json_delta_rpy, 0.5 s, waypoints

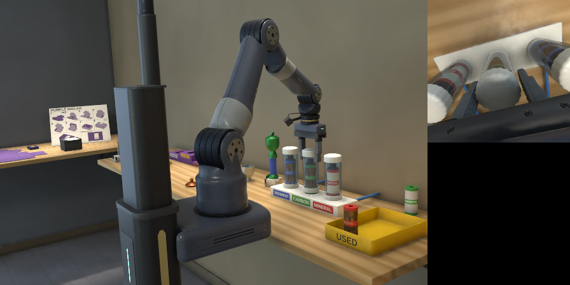R 521 133 170, 0 0 -100, -5 100 0, 62. Base. Camera -588 -1045 503, 51 84 -16, 85 -52 -5

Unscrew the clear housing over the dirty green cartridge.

{"arm": {"position": {"x": -0.6, "y": -0.4, "z": -2.1}, "rotation": {"roll": 0.0, "pitch": 0.0, "yaw": -50.7}, "grip": 0.61}, "base": {"forward": 0.1, "left": -0.1, "turn_left": 0.0}}
